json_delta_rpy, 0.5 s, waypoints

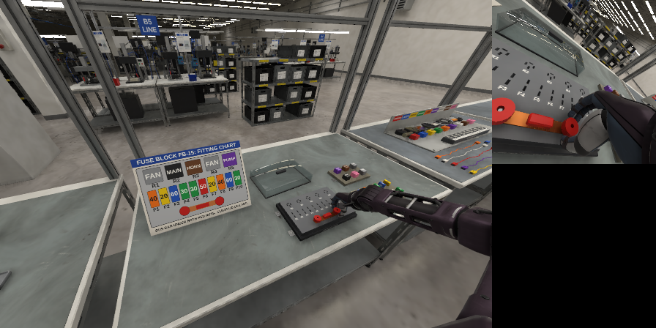R 465 -494 53, 0 0 -100, 95 -30 0, 30, tips 12 18 104, 20 61 105, 5 61 105, -8 33 56, -18 33 50. Base. Head -14 35. Camera 135 -26 598, 79 -20 -58, -25 -97 0

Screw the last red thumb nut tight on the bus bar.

{"arm": {"position": {"x": -0.3, "y": 0.0, "z": -0.6}, "grip": 0.24, "thumb": {"thumb_x": 0.1, "thumb_y": 5.5, "thumb_z": 0.0}, "index": {"index_x": -0.7, "index_y": -6.5, "index_z": 0.1}, "middle": {"middle_x": 0.0, "middle_y": -5.0, "middle_z": 0.0}, "ring": {"ring_x": 0.0, "ring_y": -0.1, "ring_z": 0.0}, "little": {"little_x": 0.6, "little_y": 0.1, "little_z": -0.6}}, "head": {"pan": -0.1, "tilt": 0.0}}
